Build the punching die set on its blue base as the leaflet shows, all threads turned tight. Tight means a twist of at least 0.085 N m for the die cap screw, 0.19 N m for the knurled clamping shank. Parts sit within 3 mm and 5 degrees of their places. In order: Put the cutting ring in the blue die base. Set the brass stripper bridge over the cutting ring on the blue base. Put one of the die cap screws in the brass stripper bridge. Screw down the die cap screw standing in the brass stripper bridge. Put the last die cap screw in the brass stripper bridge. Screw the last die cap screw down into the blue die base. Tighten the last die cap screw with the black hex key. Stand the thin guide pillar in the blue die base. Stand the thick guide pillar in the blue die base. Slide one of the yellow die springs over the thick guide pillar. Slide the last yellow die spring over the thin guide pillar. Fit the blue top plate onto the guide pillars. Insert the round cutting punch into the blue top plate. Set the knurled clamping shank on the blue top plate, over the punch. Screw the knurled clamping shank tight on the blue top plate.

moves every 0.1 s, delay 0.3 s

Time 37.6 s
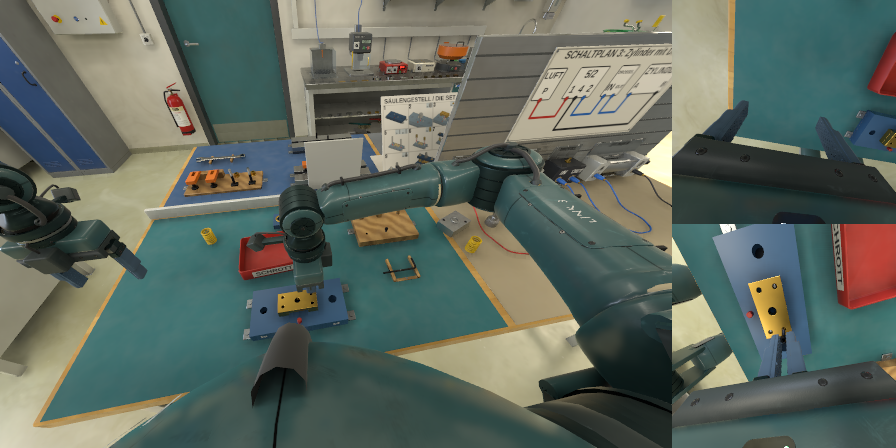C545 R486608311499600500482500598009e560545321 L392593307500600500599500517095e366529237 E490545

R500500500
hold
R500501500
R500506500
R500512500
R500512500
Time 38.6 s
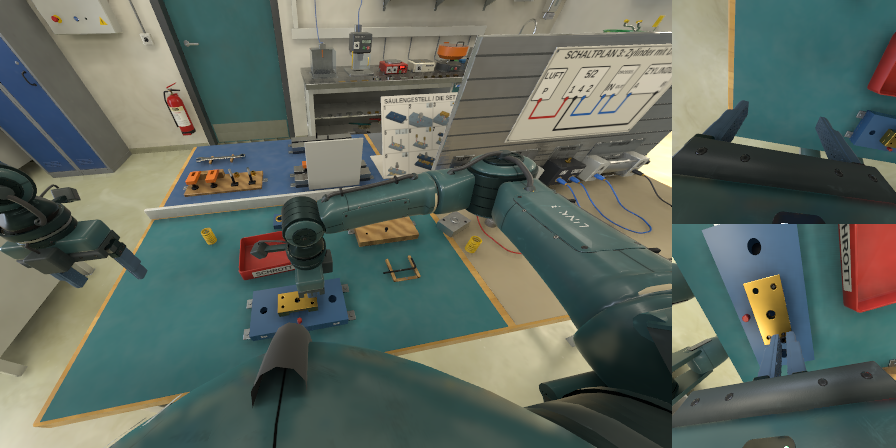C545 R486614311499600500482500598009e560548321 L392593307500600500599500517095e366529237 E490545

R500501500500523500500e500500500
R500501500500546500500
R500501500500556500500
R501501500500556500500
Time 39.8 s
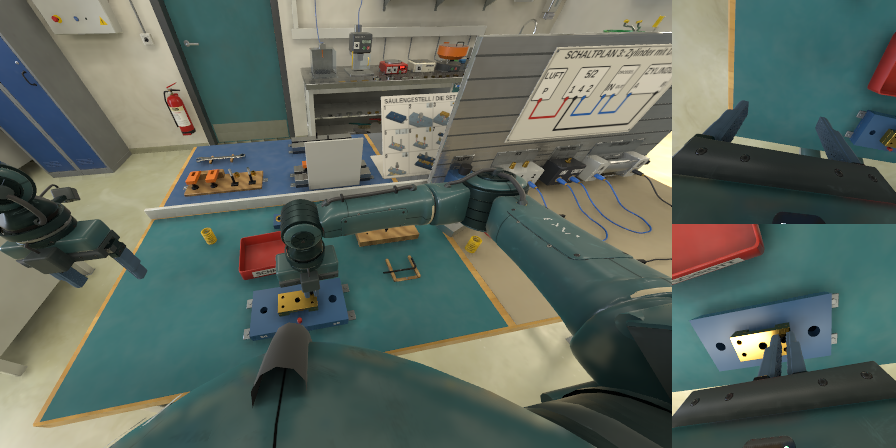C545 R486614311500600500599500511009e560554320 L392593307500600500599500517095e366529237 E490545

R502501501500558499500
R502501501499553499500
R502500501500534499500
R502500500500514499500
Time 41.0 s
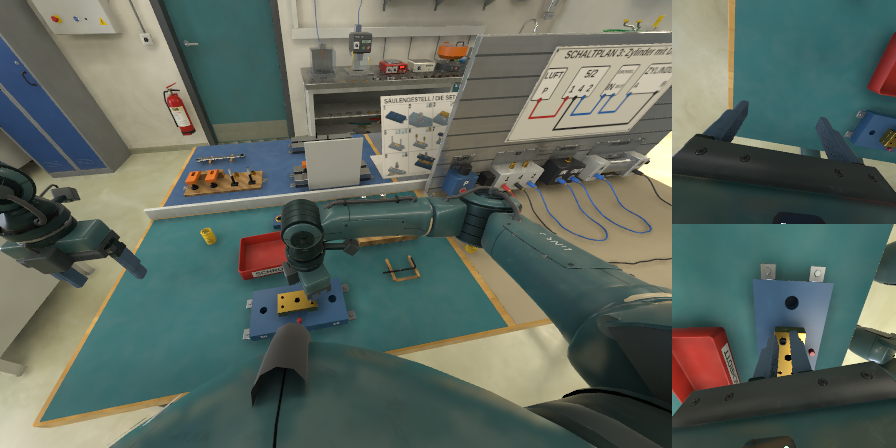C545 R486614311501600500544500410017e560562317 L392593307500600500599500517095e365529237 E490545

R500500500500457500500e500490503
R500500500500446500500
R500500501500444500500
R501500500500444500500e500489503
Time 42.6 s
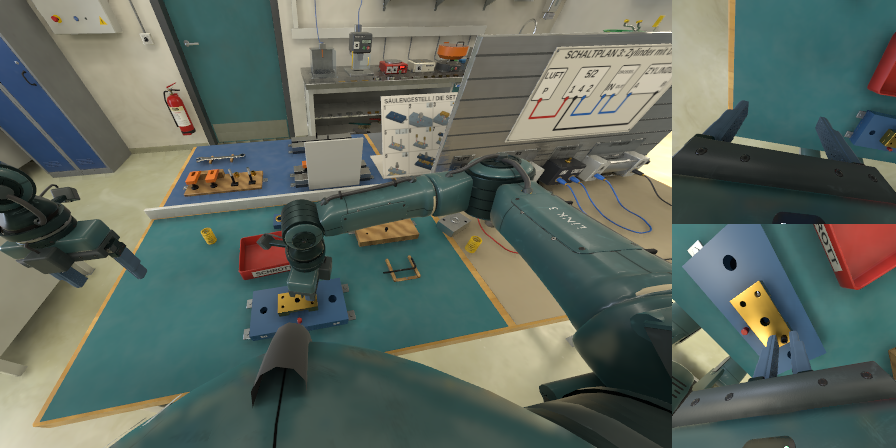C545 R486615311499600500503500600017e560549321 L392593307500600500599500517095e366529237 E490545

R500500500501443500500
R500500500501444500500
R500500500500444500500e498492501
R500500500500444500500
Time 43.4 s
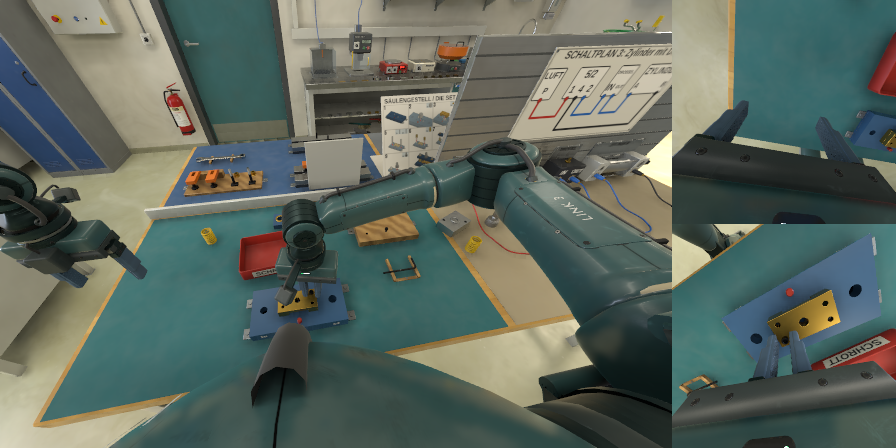C545 R486615311500600499400499496017e559543322 L392593307500600500599500517095e366529237 E490545

R500499500500443500500
R500499500500443500500
R500501500500447499500
R500500500500466500500
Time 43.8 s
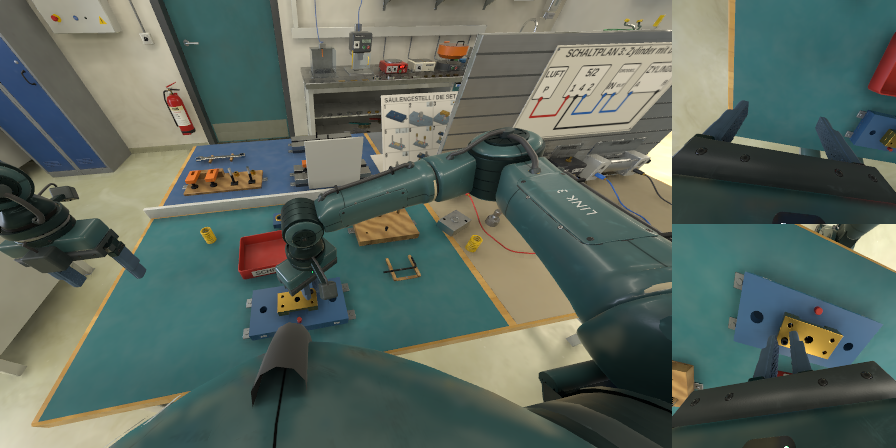C545 R486614311500600500434500425017e558540322 L392593307500600500599500517095e366530237 E490545

R500500500500486500500
hold
R500500500500500500483
hold
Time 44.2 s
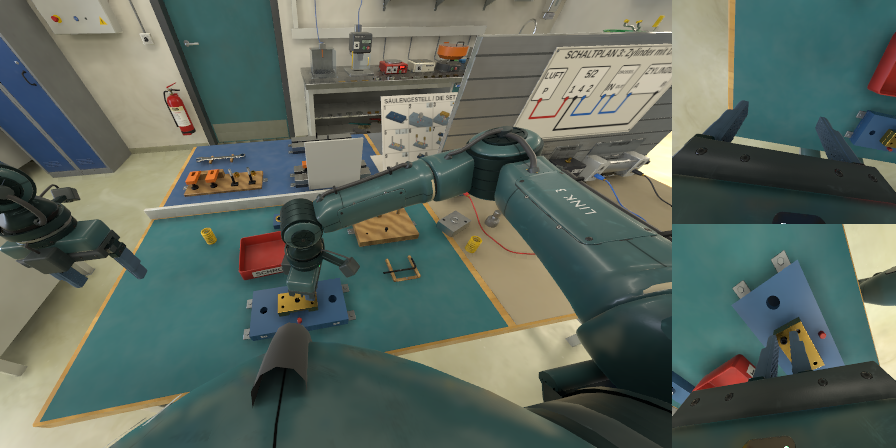C545 R486614311500600499489499401017e557539322 L392593307500600500599500517095e366529237 E490545

hold
hold
R500500500500504500500
R500500500500523500500
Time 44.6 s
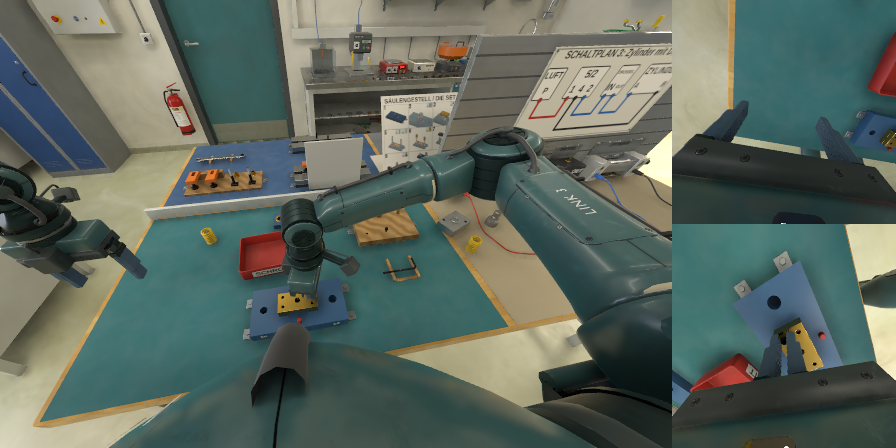C545 R486615311500600499490500401009e557539322 L392593307500600500599500517095e366529237 E490545

R500500500500544500500
R500500500500555500500e502502500
R500500500500557500500
R500500500500557500500
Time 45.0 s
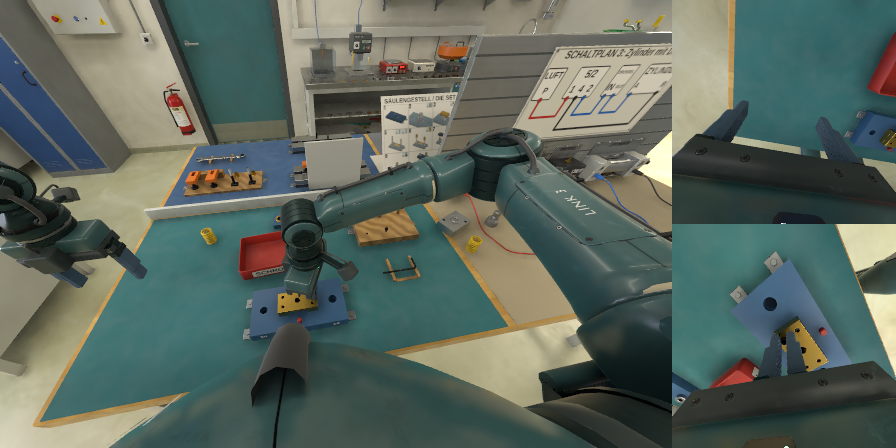C545 R486615311500600500468500405009e557540322 L392593307500600500599500517095e366529237 E490545

R500500500500557500500
R500500500500557500500
R500500501500557500500e503503500
R501500501500557500500
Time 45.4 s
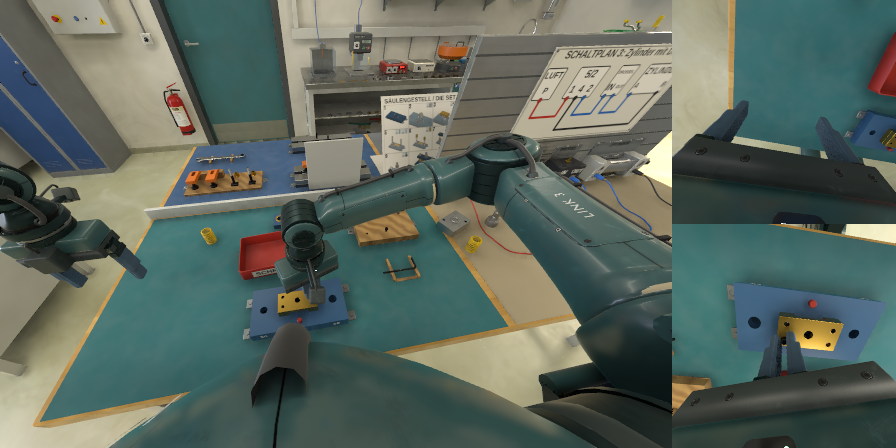C545 R486615311500600500409500459009e558542322 L392593307500600500599500517095e366529237 E490545

R501500501500557500500
R501500501500557500500
R501500501500558500500e501506499
R502500500500557500500
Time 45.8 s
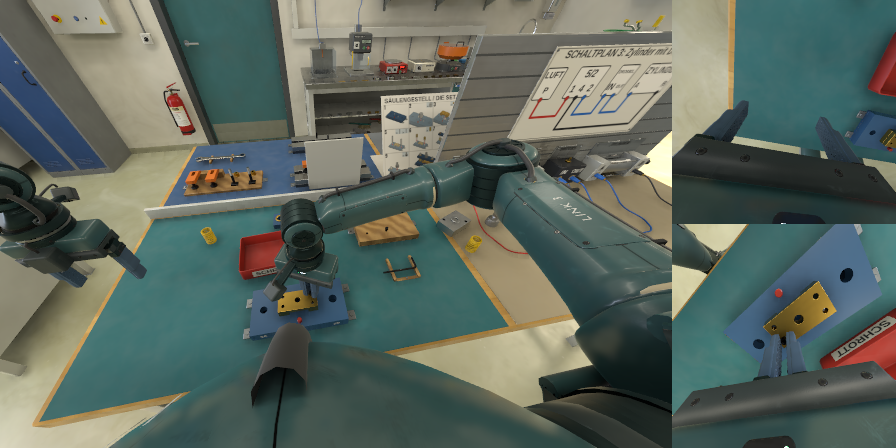C545 R486614311500600500407500538009e559544322 L392593307500600500599500517095e366529237 E490545

R502500500500558500500
R502500500499557500500e502506499
R502500500499556500500
R502501500499557500500
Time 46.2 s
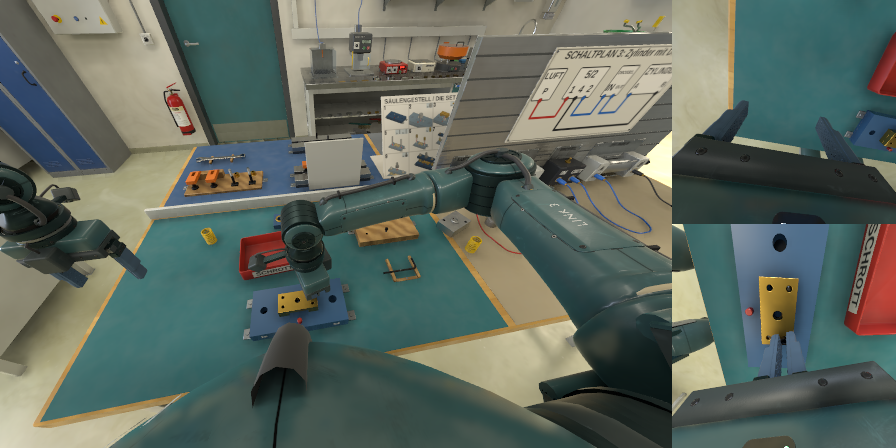C545 R485615311499600501465499594009e559547321 L392593307500600500599500517095e366529237 E490545

R502501500499557500500
R502501499499557500500e501508498
R502501499499557499500
R502501499499557499500
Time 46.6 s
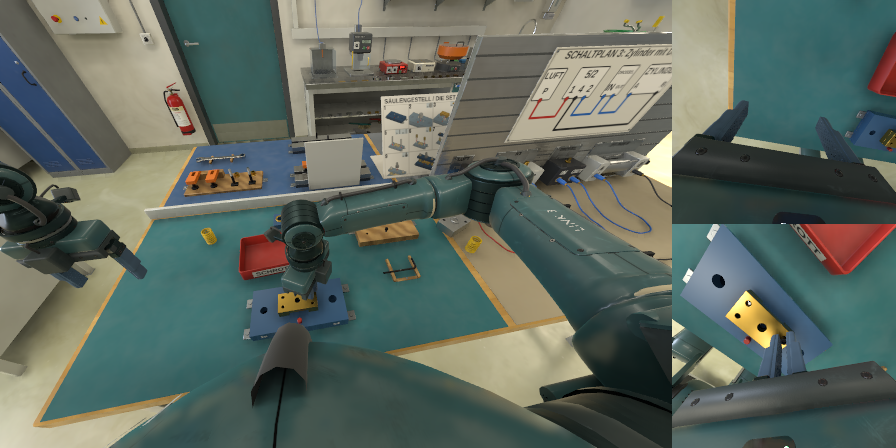C545 R485615311499600501545500589009e560550321 L392593307500600500599500517095e366529237 E490545

R502501499499557500500e500508498
R502501499499557500500
R501501499499557500500
R501501499499557500500
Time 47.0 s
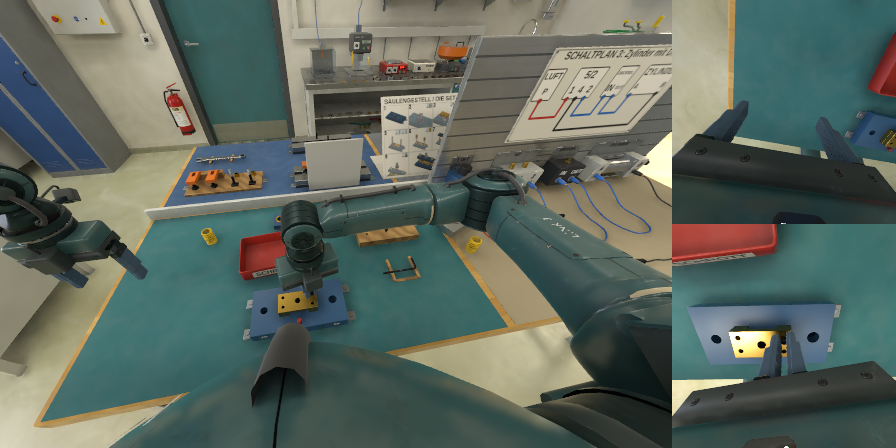C545 R486615311500600501596500528009e560554320 L392594307500600500599500517095e366529237 E490545

R501501499499557500500e500510497
R501501499500557500500
R501501499500553500500
R501501499499534500500
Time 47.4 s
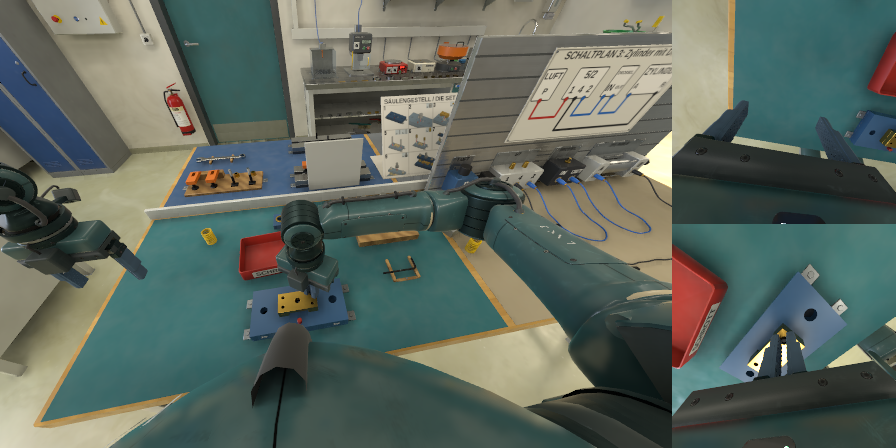C545 R486615311500600500586500448009e560558319 L392594307500600500599500517095e366529237 E490545

R500501499499513500500
hold
hold
R500501499500499499510
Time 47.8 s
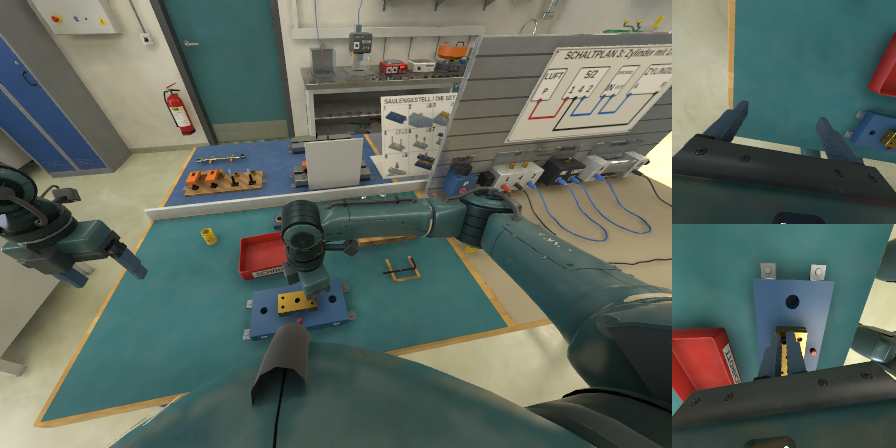C545 R486615311500600500541500409009e561562317 L392594307500600500599500517095e366529237 E490545

R500501499500499499508
hold
hold
R500499500500496501500
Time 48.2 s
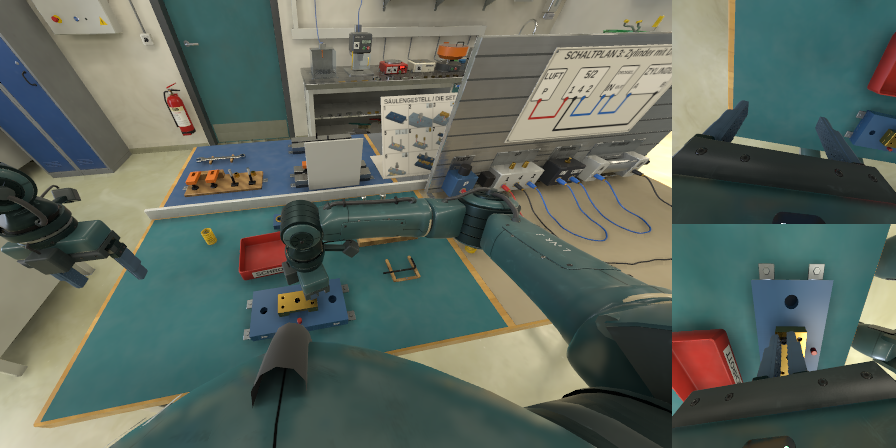C545 R486615311501600500540500408015e560562317 L392594307500600500599500517095e366529237 E490545

R500499500500477500500
R500500500500457500500e500488504
R500500500500445500500
R500500501500443500500
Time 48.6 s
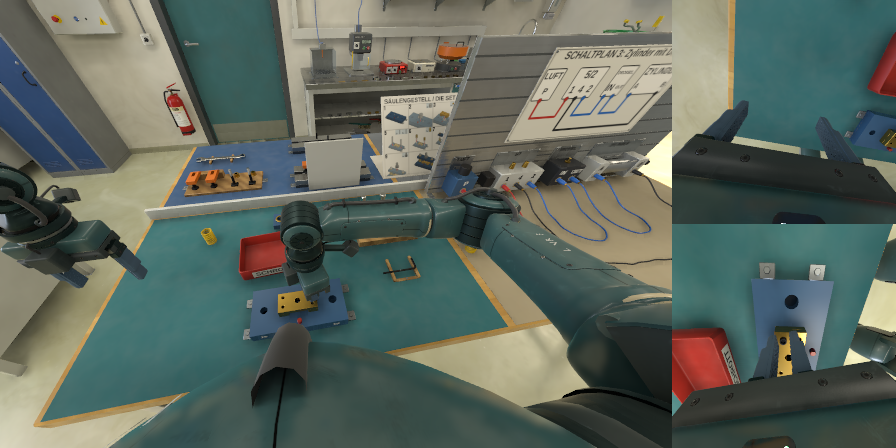C545 R486615311500600500545500411017e560562317 L392594307500600500599500517095e366529237 E490545

R500500500500444500500
R500500500500444500500
R500500500500443500500e499489503
R500500500500443500500
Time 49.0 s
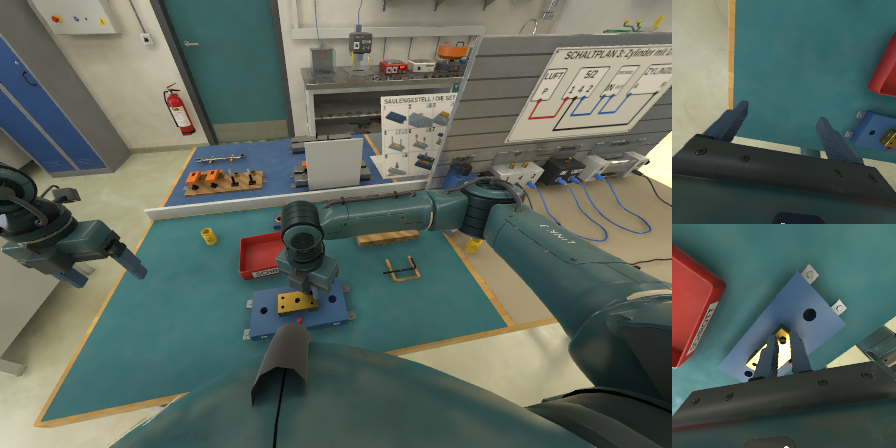C545 R486615311500600500595500468017e560558319 L392594307500600500599500517095e366529237 E490545

R500500500501443500500
R500500500500443500500e498490502
R500500500500443499500
R499500500500443500500
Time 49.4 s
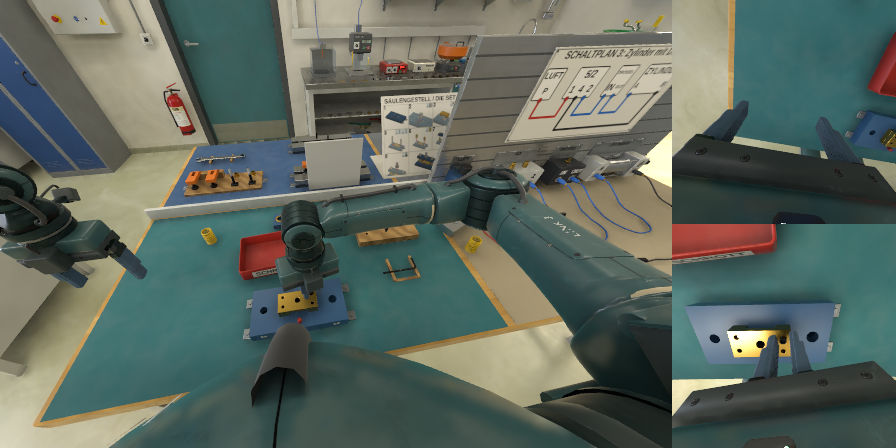C545 R486615311500600500588500547017e560554320 L392593307500600500599500517095e366529237 E490545

R500500500500443500500
R500500500500443500500e499489502
R500500500501443500500
R500499500501442500500
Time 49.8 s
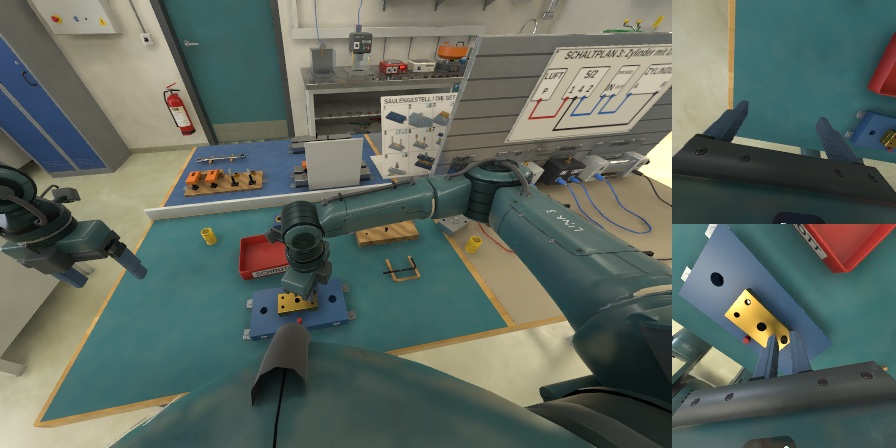C545 R486615311500600500526500597017e560550321 L392594307500600500599500517095e366529237 E490545

R500500500500443500500
R500500500500443500500
R500500500500443500500
R500500500501443500500e498491501
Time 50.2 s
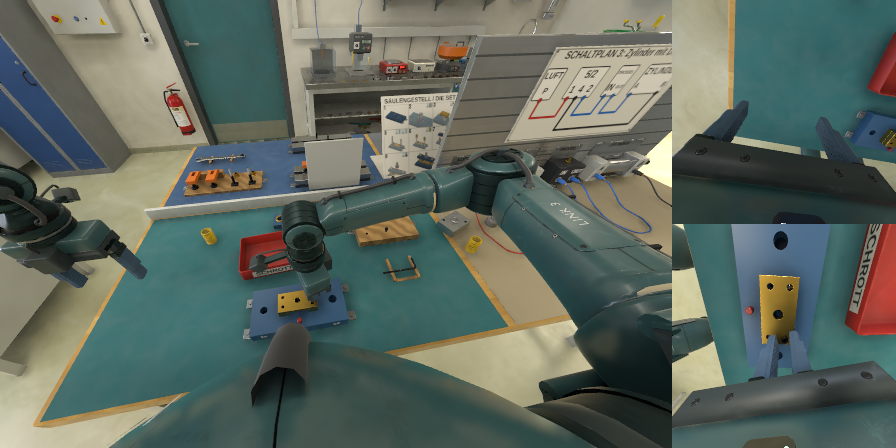C545 R486615311499600500446499584017e559547321 L392593307500600500599500517095e366529237 E490545

R500500500501444500500
R500500500500443500500
R500500500500443499500
R500500500501443499500
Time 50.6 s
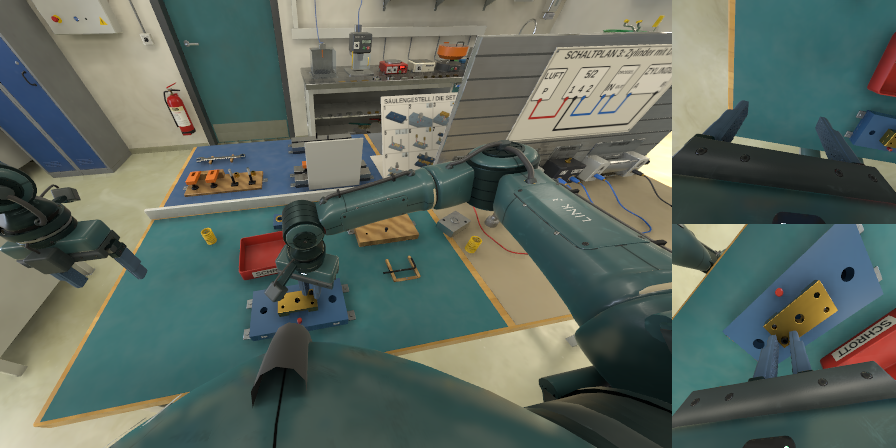C545 R486615311499600500402499518017e559544321 L392594307500600500599500517095e366529237 E490545

R500500500500443500500e499492501
R500500500500443500500
R500499500500443500500
R500499499500447500500
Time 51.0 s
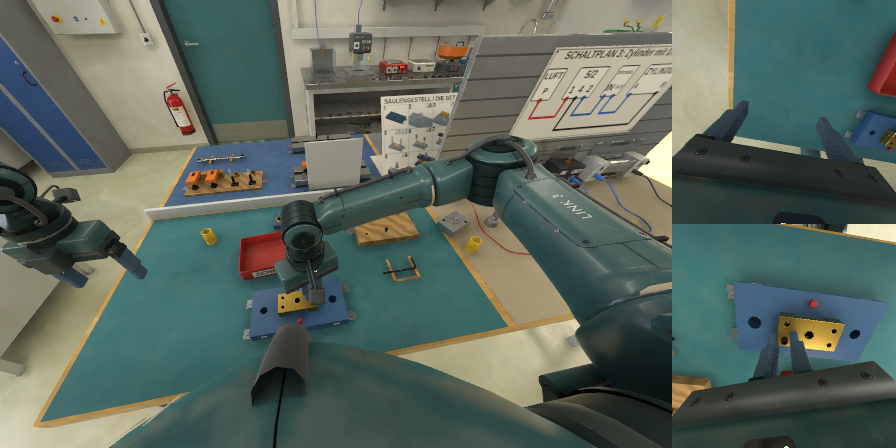C545 R486615311500600500419500441017e558542322 L392594307500600500599500517095e366529237 E490545

R500500500500466500500
hold
R500500501500498500500
R500500500500500500483
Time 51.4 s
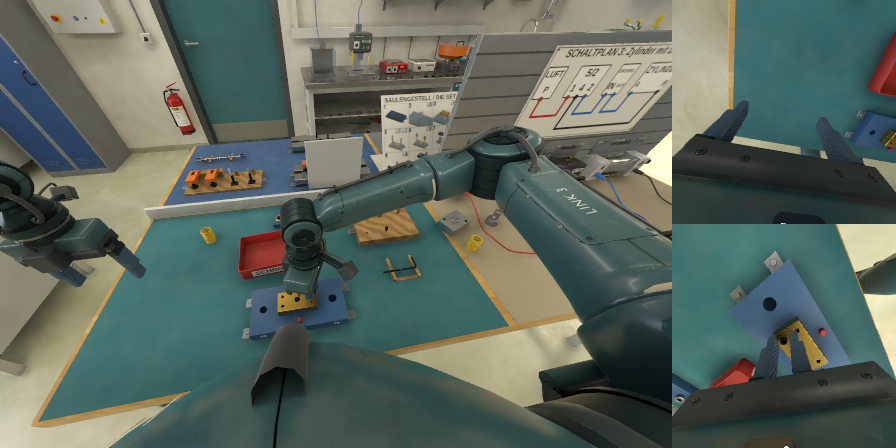C545 R486614311500600500484500401017e557539322 L392593307500600500599500517095e366529237 E490545

hold
hold
hold
R500500500500504500500
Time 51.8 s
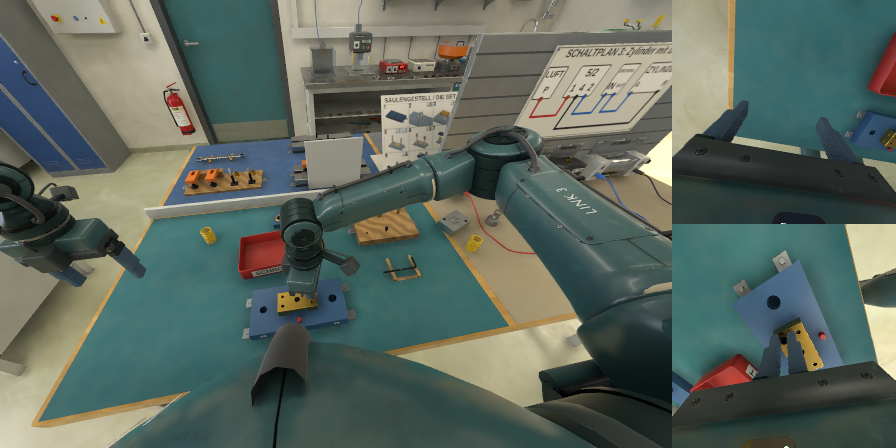C545 R486614311500600500489500401009e557539322 L392593307500600500599500517095e366529237 E490545

R500500500500523500500e500498500
R500500500500544500500
R500500500500554500500
R500500500500557500500
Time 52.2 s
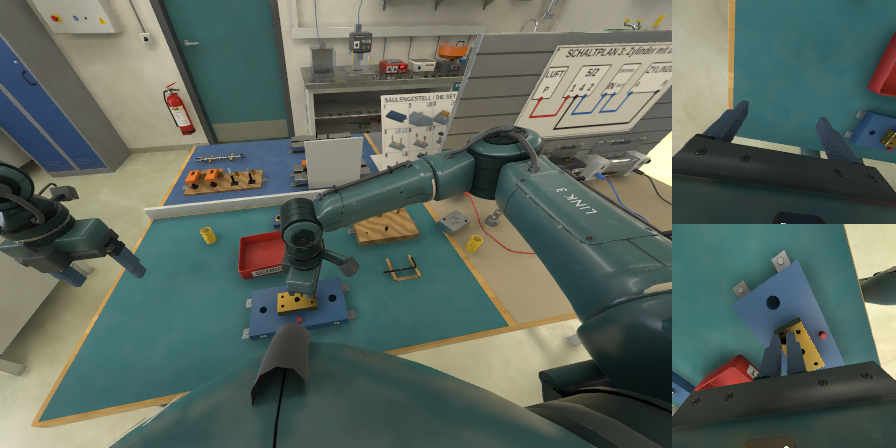C545 R486614311500600500483500401009e557539322 L392593307500600500599500517095e366529237 E490545

R500500500500557500500
R500500500500557501500e503502500
R500500500500557501500
R501500500499557500500
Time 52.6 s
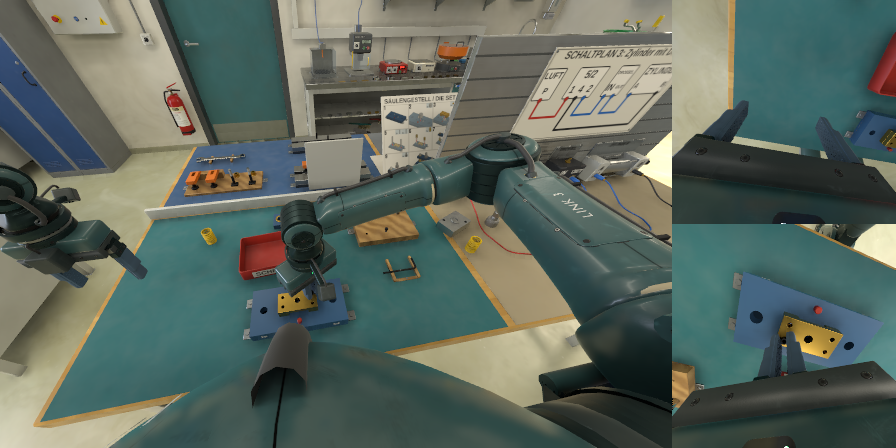C545 R486615311500600500419500441009e558542322 L392594307500600500599500517095e366529237 E490545

R501501500499557500500
R501501500500557500500
R501501500500556500500
R501501500499557500500e501505499
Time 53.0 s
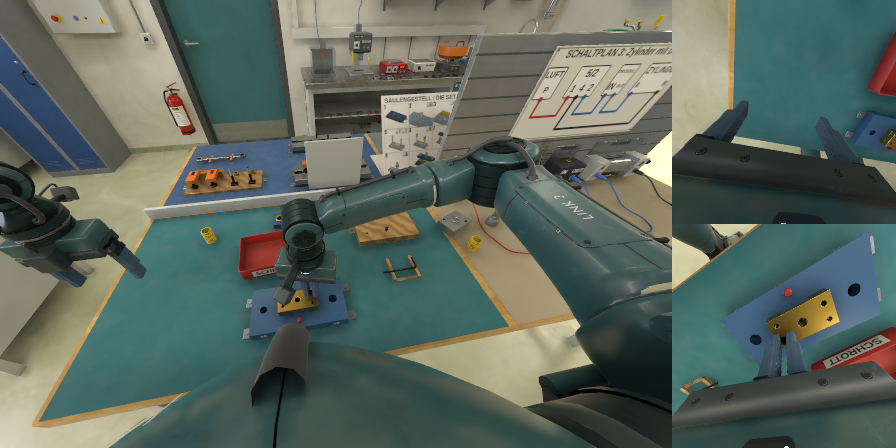C545 R486614311499600499402499520009e559543322 L392593307500600500599500517095e366529237 E490545

R501501500499557500500
R501501500499557500500
R502501500499557499500
R502501500499557499500e500506499
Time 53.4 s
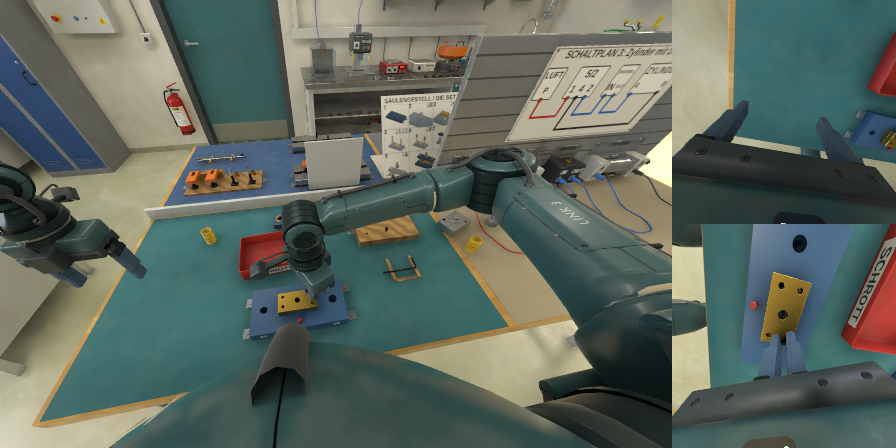C545 R486615311499600500447499585009e559546321 L392593307500600500599500517095e366529237 E490545

R502501500500557500500
R502501500500557500500
R502501499499557500500
R502501499499557500500e501506499
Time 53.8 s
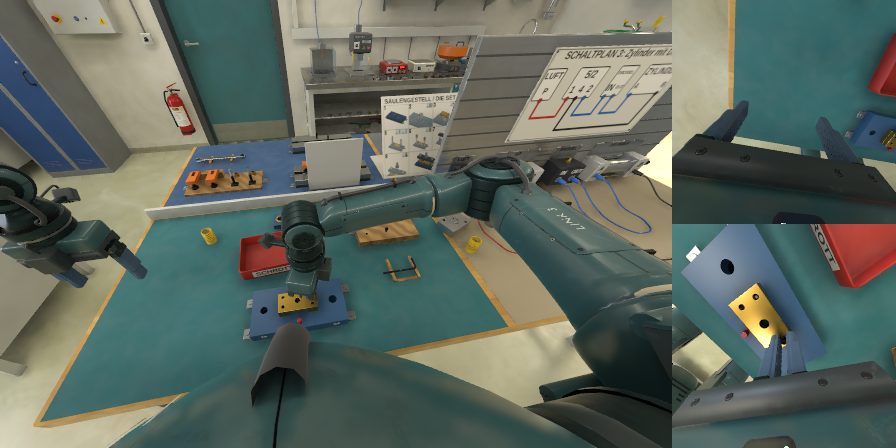C545 R486615311499600501526500596009e560549321 L392594307500600500599500517095e366529237 E490545

R502501499499557500500
R501501499499557500500
R501501499499557500500
R501501499499556500500
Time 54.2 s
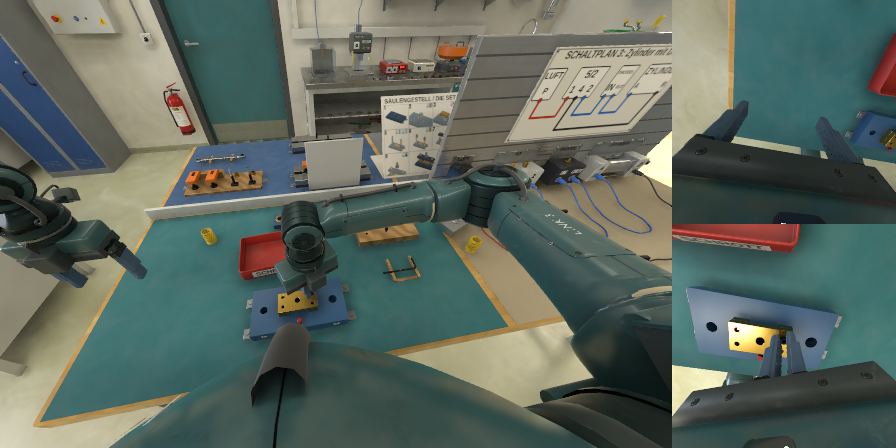C545 R486615311499600501589500546009e560552320 L392593307500600500599500517095e366529237 E490545

R501501499499557500500e501510497
R501501499499557500500
R501501499499557500500
R501501499499553500500
